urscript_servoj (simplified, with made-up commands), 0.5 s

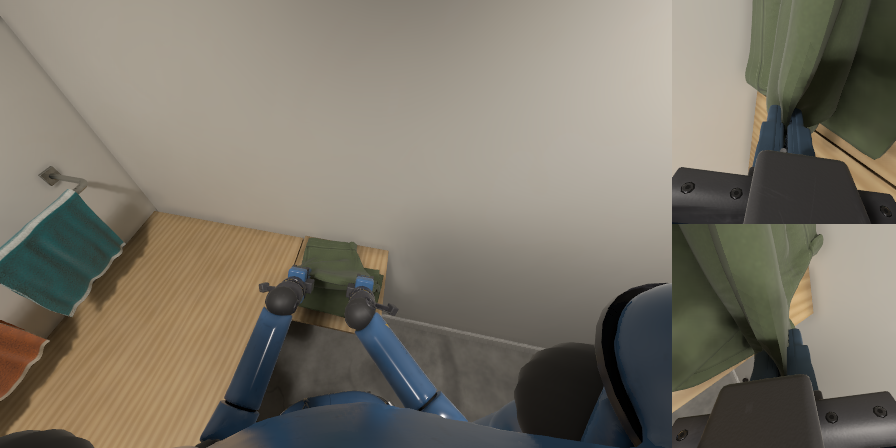R joints -26 -14 107 -36 -62 -35, 470 -154 766, 68 -25 -69, 64 -24 73, 10. L joints -25 -7 103 -4 -50 -84, 518 29 780, 68 -25 -69, -65 24 -73, 7. Torso joints 796. Base. Head -8 52. Camera 104 -10 1555, 61 -9 -79, -14 -99 0
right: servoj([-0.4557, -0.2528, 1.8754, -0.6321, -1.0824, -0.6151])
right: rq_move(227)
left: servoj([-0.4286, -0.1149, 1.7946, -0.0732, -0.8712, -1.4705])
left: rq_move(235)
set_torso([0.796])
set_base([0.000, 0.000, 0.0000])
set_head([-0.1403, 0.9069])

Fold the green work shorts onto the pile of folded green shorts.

right: servoj([-0.4596, -0.2578, 1.8665, -0.6436, -1.0690, -0.5990])
right: rq_move(238)
left: servoj([-0.4300, -0.1179, 1.7870, -0.0762, -0.8598, -1.4684])
left: rq_move(242)
